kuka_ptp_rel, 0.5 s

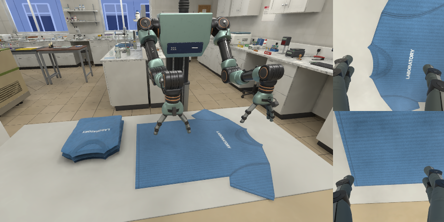R joints 38 -10 71 -8 -109 -87, 599 -162 983, 0 0 -100, 0 100 0, 126, tips 0 -75 146, 12 74 147, -12 74 147. L joints 32 5 82 4 -114 89, 568 269 983, 0 0 -100, 0 -100 0, 126, tips 0 75 145, 12 -74 147, -12 -74 147. Torso joints 826. Base. Camera 1187 -268 1412, -87 12 -48, 14 99 -1

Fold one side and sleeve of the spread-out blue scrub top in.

R: PTP_REL {A1 0.16, A2 -0.03, A3 0.50, A4 -0.04, A5 -0.64, A6 -0.06}
L: PTP_REL {A1 0.28, A2 -0.05, A3 0.43, A4 -0.04, A5 -0.69, A6 0.04}
SET_torso({t1 -27.9})
